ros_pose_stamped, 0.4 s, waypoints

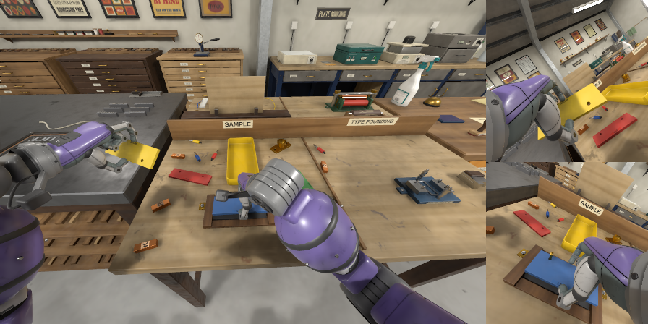R 437 7 914, -3 20 -98, 100 5 -2, 32, tips 16 14 111, 15 79 112, 6 45 62, -10 43 56. L 498 280 1052, 56 -25 -79, -72 32 -61, 28, tips 17 -19 107, 17 -77 109, 6 -45 63, -10 -43 56. Base. Head 0 42. Camera 175 0 1306, 74 0 -67, 0 -100 0
right_pose: {position: {x: 0.4373, y: 0.0067, z: 0.9143}, orientation: {x: -0.686, y: -0.721, z: -0.060, w: 0.080}}
right_gripper: {position: 0.0323}
right_thumb: {thumb_x: 0.0156, thumb_y: 0.0145, thumb_z: 0.1114}
right_index: {index_x: 0.0155, index_y: 0.0786, index_z: 0.1117}
right_middle: {middle_x: 0.0064, middle_y: 0.0449, middle_z: 0.0623}
right_ring: {ring_x: -0.0100, ring_y: 0.0432, ring_z: 0.0560}
left_pose: {position: {x: 0.4977, y: 0.2803, z: 1.0519}, orientation: {x: -0.518, y: 0.792, z: -0.272, w: 0.176}}
left_gripper: {position: 0.0275}
left_thumb: {thumb_x: 0.0167, thumb_y: -0.0185, thumb_z: 0.1074}
left_index: {index_x: 0.0168, index_y: -0.0774, index_z: 0.1086}
left_middle: {middle_x: 0.0064, middle_y: -0.0447, middle_z: 0.0628}
left_ring: {ring_x: -0.0099, ring_y: -0.0426, ring_z: 0.0559}
base: {forward: 0.0000, left: 0.0000, turn_left: 0.000}
head: {pan: -0.002, tilt: 0.732}

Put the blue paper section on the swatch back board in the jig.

right_pose: {position: {x: 0.4374, y: 0.0063, z: 0.9001}, orientation: {x: -0.688, y: -0.723, z: -0.030, w: 0.046}}
right_gripper: {position: 0.0172}
right_thumb: {thumb_x: 0.0164, thumb_y: 0.0295, thumb_z: 0.1076}
right_index: {index_x: 0.0173, index_y: 0.0646, index_z: 0.1078}
right_middle: {middle_x: 0.0064, middle_y: 0.0449, middle_z: 0.0622}
left_gripper: {position: 0.0124}
left_thumb: {thumb_x: 0.0170, thumb_y: -0.0326, thumb_z: 0.1026}
left_index: {index_x: 0.0188, index_y: -0.0620, index_z: 0.1034}
left_middle: {middle_x: 0.0064, middle_y: -0.0448, middle_z: 0.0628}
left_ring: {ring_x: -0.0099, ring_y: -0.0427, ring_z: 0.0559}
base: {forward: -0.0002, left: -0.0002, turn_left: 0.000}
